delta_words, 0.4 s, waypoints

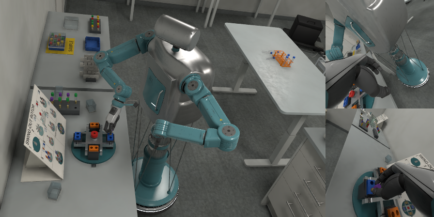R -63 1204 1186, -1 100 -3, -45 -3 -89, 9, tips 15 35 124, 21 59 126, 4 58 124. L 163 1126 1069, 0 100 0, 13 0 -99, 53, tips 15 -13 124, 21 -81 125, 4 -81 125. Base. Camera 1329, 12 64 76, 98 -18 0

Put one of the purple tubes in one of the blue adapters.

R right 0 tipnear 1 open 6t500497500i500504500m500504500 L right 0 close 1t501500500i500499500m500499500 B500500500
